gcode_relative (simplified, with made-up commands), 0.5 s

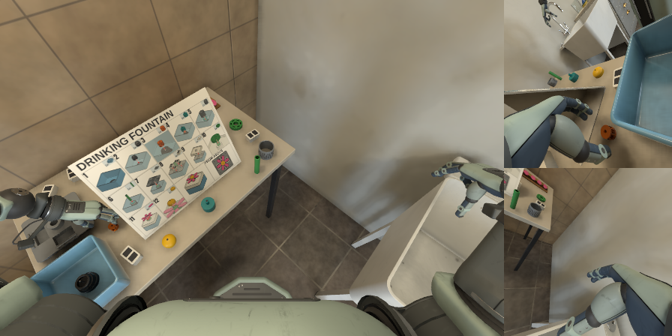R 341 -445 260, 0 0 -100, 100 0 0, 81, tips 13 -11 103, 20 89 104, 5 90 105, -8 34 56. L 338 452 62, 1 0 -100, -26 96 0, 55, tips 13 -6 104, 20 -73 106, 5 -73 105, -9 -34 55. Base. Head 0 57. Camera 123 1 701, 54 0 -84, 0 -100 0

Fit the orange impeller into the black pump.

T2 G91 G1 X2.9 Y-2.8 Z-33.1 A0.8 B0.2 C0.0 S46.1
T2 M100 (thumb) 0.0 -7.0 0.0
T2 M100 (index) 0.0 5.4 -0.6
T2 M100 (middle) 0.5 3.8 0.0
